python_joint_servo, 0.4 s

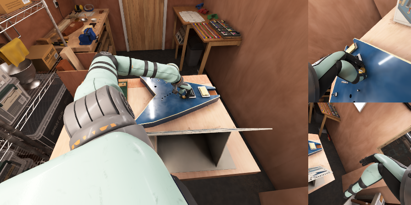R joints 147 42 -86 88 -103 109 -137, 341 38 573, 0 0 -100, 100 0 0, 81, tips 13 -10 103, 18 89 104, 3 90 105. L joints 16 78 -35 95 83 -41 17, 438 441 55, -1 0 -100, -97 23 1, 12, tips 13 -26 104, 21 -51 105, 4 -52 105. Torso joints 435. Base. Head 60 49. Camera 32 71 605, 32 57 -75, 87 -50 0
right.servo_j([2.562, 0.724, -1.497, 1.539, -1.792, 1.896, -2.399])
right.gripper.move(0.081)
right.move_thumb(0.013, -0.010, 0.103)
right.move_index(0.018, 0.089, 0.104)
right.move_middle(0.003, 0.090, 0.105)
left.servo_j([0.279, 1.363, -0.619, 1.666, 1.457, -0.715, 0.298])
left.gripper.move(0.012)
left.move_thumb(0.013, -0.026, 0.104)
left.move_index(0.021, -0.051, 0.105)
left.move_middle(0.004, -0.052, 0.105)
torso.move(0.435)
base.move(0.000, 0.000, 0.000)
head.move(1.052, 0.850)

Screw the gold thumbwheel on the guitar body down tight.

right.servo_j([2.562, 0.723, -1.497, 1.538, -1.792, 1.897, -2.400])
left.servo_j([0.411, 1.203, -0.544, 1.284, 2.260, -1.252, -0.868])
left.gripper.move(0.000)
left.move_thumb(0.014, -0.043, 0.099)
left.move_index(0.019, -0.042, 0.102)
left.move_middle(0.004, -0.044, 0.102)
head.move(1.049, 0.849)
